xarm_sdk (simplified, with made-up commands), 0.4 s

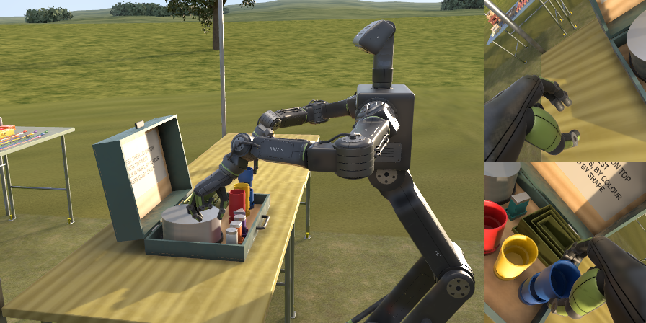R 517 -154 159, 0 0 -100, 96 28 0, 55, tips 15 11 124, 24 80 125, 6 81 125, -10 43 56, -22 42 51. L 489 438 193, 0 0 -100, -98 -22 0, 39, tips 15 -20 124, 23 -74 125, 6 -74 125, -10 -40 66, -21 -39 60. Base. Camera 114 1672 668, 21 -95 -24, -98 -22 -2
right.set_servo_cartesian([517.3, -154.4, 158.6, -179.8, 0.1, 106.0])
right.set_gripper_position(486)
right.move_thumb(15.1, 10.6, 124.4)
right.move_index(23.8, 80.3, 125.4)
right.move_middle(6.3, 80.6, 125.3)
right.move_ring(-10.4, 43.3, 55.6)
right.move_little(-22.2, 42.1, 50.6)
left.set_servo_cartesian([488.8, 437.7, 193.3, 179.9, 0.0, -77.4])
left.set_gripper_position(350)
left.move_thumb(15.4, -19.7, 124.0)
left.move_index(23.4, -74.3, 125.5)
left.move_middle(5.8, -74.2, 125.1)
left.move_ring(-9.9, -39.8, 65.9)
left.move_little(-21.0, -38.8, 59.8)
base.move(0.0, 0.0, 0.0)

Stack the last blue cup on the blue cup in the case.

right.set_servo_cartesian([517.2, -154.4, 145.6, -179.8, 0.1, 105.5])
right.set_gripper_position(354)
right.move_thumb(15.9, 25.6, 122.9)
right.move_index(23.5, 73.3, 125.3)
right.move_middle(6.2, 73.7, 124.1)
right.move_ring(-10.2, 42.7, 55.7)
right.move_little(-21.4, 41.2, 51.4)
left.set_servo_cartesian([488.8, 437.6, 193.0, 179.8, 0.0, -77.4])
left.move_thumb(15.4, -19.8, 124.0)
left.move_ring(-10.0, -39.9, 65.8)
left.move_little(-20.8, -39.2, 59.7)
base.move(0.1, -0.2, 0.0)
